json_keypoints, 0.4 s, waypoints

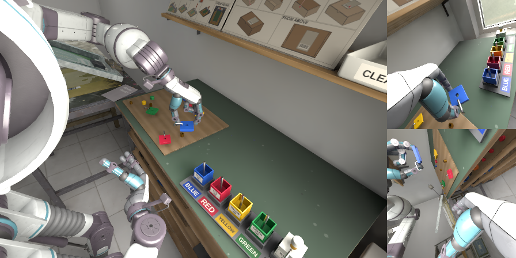R 224 25 908, -29 82 50, 51 57 -64, 119, tips 21 -14 152, 30 130 154, 6 130 154. L 499 43 943, -1 -1 -100, -85 52 0, 27, tips 22 -24 153, 22 -89 155, 9 -55 79. Base. Camera 171 -463 1395, 45 63 -63, 83 -56 3
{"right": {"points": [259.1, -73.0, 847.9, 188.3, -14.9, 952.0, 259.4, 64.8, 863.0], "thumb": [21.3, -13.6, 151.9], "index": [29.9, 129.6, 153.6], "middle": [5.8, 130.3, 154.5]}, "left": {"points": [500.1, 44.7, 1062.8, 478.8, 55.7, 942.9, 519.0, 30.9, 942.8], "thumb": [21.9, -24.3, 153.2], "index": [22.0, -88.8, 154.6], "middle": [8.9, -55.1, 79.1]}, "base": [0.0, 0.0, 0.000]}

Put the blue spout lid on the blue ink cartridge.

{"right": {"points": [259.4, -73.4, 847.9, 188.6, -15.2, 952.0, 259.7, 64.4, 863.0], "thumb": [21.2, -13.5, 151.9], "index": [30.0, 129.5, 153.6], "middle": [5.7, 130.2, 154.5]}, "left": {"points": [469.2, -69.0, 1076.2, 453.0, -69.5, 956.2, 485.0, -70.9, 956.2], "thumb": [23.4, -41.3, 150.2], "index": [24.0, -72.5, 151.3], "middle": [8.9, -55.1, 79.0]}, "base": [0.1, -0.1, 0.000]}
